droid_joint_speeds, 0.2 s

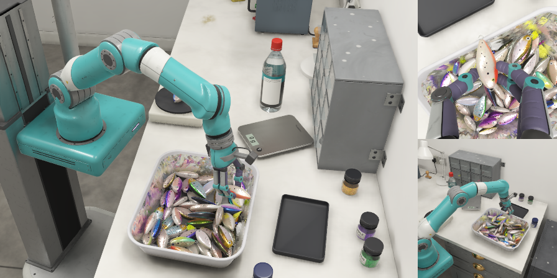R joints 16 44 58 -19 71 67, 598 -157 123, 29 -7 -95, -23 -97 1, 19, tips 0 -17 122, 10 17 123, -10 17 122. Torso joints 523. Camera 844 -917 936, -29 71 -64, 93 38 0

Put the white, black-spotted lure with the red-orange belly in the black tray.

[-0.13, 0.41, -0.54, 0.42, -0.46, -0.19, 0.95, 0.000, 0.000, 0.000, 0.000, 0.000, 0.000, 0.000, 0.000, 0.000, 0.000]
